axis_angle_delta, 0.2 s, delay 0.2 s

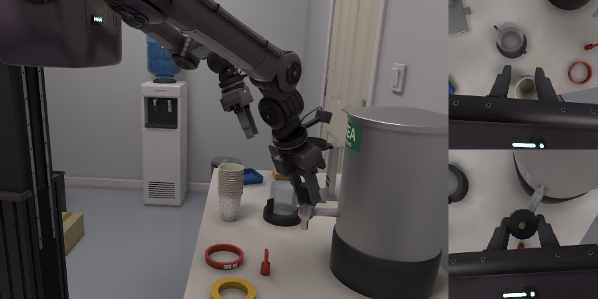R 599 -61 178, 33 26 -91, 63 -78 0, 40. L 458 167 253, 42 -7 -91, -16 -99 0, 36. Base. Camera 529 -835 475, -14 96 -26, 99 15 3

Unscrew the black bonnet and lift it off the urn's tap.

right position: 0.2 0.1 0.5; rotation: 0.02 0.00 1.00 46.2; gripper: 3.0
left position: 0.1 0.0 -0.1
base: 0.0 0.0 0.0
